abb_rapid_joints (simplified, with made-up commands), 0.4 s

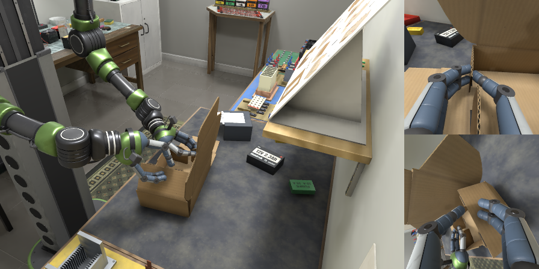R joints 1 -17 102 85 -47 71, 502 -112 164, 62 36 -70, -33 -69 -65, 22, tips 0 -21 145, 12 20 146, -12 17 146. L joints -10 -17 76 112 -30 -18, 487 114 58, 92 5 -38, 6 -100 1, 0, tips 0 7 145, 12 -7 146, -12 -8 147. Torso joints 792. Base. Camera 814 -631 691, -30 77 -57, 92 39 3
T_ROB_R: MoveAbsJ [1.1,-17.4,102.0,84.7,-47.0,71.1], v10, fine, tool0;
T_ROB_R: g_MoveTo 22.4;
T_ROB_R: Set_thumb [0.0,-20.8,145.2];
T_ROB_R: Set_index [11.5,20.0,146.4];
T_ROB_R: Set_middle [-11.5,17.3,145.6];
T_ROB_L: MoveAbsJ [-10.2,-17.1,76.3,112.5,-30.1,-18.3], v10, fine, tool0;
T_ROB_L: g_MoveTo 0.0;
T_ROB_L: Set_thumb [0.0,6.6,145.1];
T_ROB_L: Set_index [11.5,-7.4,145.8];
T_ROB_L: Set_middle [-11.5,-7.6,146.7];
Set_torso [792.3];
Set_base [0.0,0.0,0.0];

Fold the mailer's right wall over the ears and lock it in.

T_ROB_R: MoveAbsJ [3.1,-9.6,90.4,86.9,-60.9,62.6], v150, fine, tool0;
T_ROB_R: g_MoveTo 24.1;
T_ROB_R: Set_thumb [0.0,-21.3,144.7];
T_ROB_R: Set_index [11.5,20.3,146.5];
T_ROB_R: Set_middle [-11.5,20.6,146.8];
T_ROB_L: MoveAbsJ [-10.2,-16.7,73.8,118.4,-31.5,-25.1], v60, fine, tool0;
T_ROB_L: Set_thumb [0.0,-16.3,131.2];
T_ROB_L: Set_index [11.5,9.6,137.8];
T_ROB_L: Set_middle [-11.5,10.2,137.7];
Set_base [0.0,-0.1,0.0];
